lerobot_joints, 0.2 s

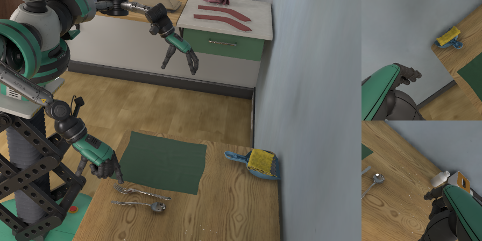R joints 20 129 -36 132 78 -20 43, 397 -389 211, 0 -2 -100, 100 3 0, 72, tips 15 -12 123, 15 105 124, 6 43 74, -10 40 66, -22 39 60. L joints 71 71 -56 126 60 -79 52, 484 239 264, 0 0 -100, -100 0 0, 96, tips 15 12 123, 21 -106 124, 4 -106 125, -13 -107 122, -28 -104 102. Torso joints 244. Base. Camera 720 -1287 993, -11 84 -53, 98 19 9
{"right_j1.pos": 20.0, "right_j2.pos": 129.1, "right_j3.pos": -36.1, "right_j4.pos": 132.0, "right_j5.pos": 77.9, "right_j6.pos": -19.9, "right_j7.pos": 43.5, "right_grip.pos": 75, "right_thumb_x.pos": 15.1, "right_thumb_y.pos": -12.3, "right_thumb_z.pos": 123.0, "right_index_x.pos": 15.4, "right_index_y.pos": 105.3, "right_index_z.pos": 123.8, "right_middle_x.pos": 5.9, "right_middle_y.pos": 43.5, "right_middle_z.pos": 74.0, "right_ring_x.pos": -10.2, "right_ring_y.pos": 40.0, "right_ring_z.pos": 66.2, "right_little_x.pos": -21.6, "right_little_y.pos": 39.0, "right_little_z.pos": 60.2, "left_j1.pos": 71.5, "left_j2.pos": 71.0, "left_j3.pos": -56.3, "left_j4.pos": 125.8, "left_j5.pos": 59.8, "left_j6.pos": -79.0, "left_j7.pos": 51.9, "left_grip.pos": 100, "left_thumb_x.pos": 15.1, "left_thumb_y.pos": 12.0, "left_thumb_z.pos": 123.1, "left_index_x.pos": 21.1, "left_index_y.pos": -105.7, "left_index_z.pos": 124.2, "left_middle_x.pos": 4.0, "left_middle_y.pos": -106.2, "left_middle_z.pos": 125.3, "left_ring_x.pos": -12.5, "left_ring_y.pos": -106.9, "left_ring_z.pos": 121.6, "left_little_x.pos": -28.1, "left_little_y.pos": -104.4, "left_little_z.pos": 102.2, "t1.pos": 243.7, "forward.pos": 0.0, "left.pos": 0.0, "turn_left.pos": 0.0}

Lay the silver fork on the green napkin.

{"right_j1.pos": 21.8, "right_j2.pos": 122.9, "right_j3.pos": -37.2, "right_j4.pos": 128.7, "right_j5.pos": 79.6, "right_j6.pos": -23.6, "right_j7.pos": 33.8, "right_grip.pos": 74, "right_thumb_x.pos": 14.9, "right_thumb_y.pos": -12.0, "right_thumb_z.pos": 123.1, "right_index_x.pos": 15.8, "right_index_y.pos": 105.6, "right_index_z.pos": 124.2, "right_middle_x.pos": 5.9, "right_middle_y.pos": 43.4, "right_middle_z.pos": 73.9, "right_ring_x.pos": -10.3, "right_ring_y.pos": 40.0, "right_ring_z.pos": 66.1, "right_little_x.pos": -21.4, "right_little_y.pos": 39.0, "right_little_z.pos": 60.0, "left_j1.pos": 71.5, "left_j2.pos": 71.1, "left_j3.pos": -56.3, "left_j4.pos": 125.8, "left_j5.pos": 59.8, "left_j6.pos": -79.0, "left_j7.pos": 51.9, "left_grip.pos": 100, "left_thumb_x.pos": 15.1, "left_thumb_y.pos": 12.0, "left_thumb_z.pos": 123.1, "left_index_x.pos": 21.1, "left_index_y.pos": -105.7, "left_index_z.pos": 124.2, "left_middle_x.pos": 4.0, "left_middle_y.pos": -106.2, "left_middle_z.pos": 125.3, "left_ring_x.pos": -12.5, "left_ring_y.pos": -106.9, "left_ring_z.pos": 121.6, "left_little_x.pos": -28.1, "left_little_y.pos": -104.4, "left_little_z.pos": 102.2, "t1.pos": 244.2, "forward.pos": 0.0, "left.pos": 0.0, "turn_left.pos": 0.0}
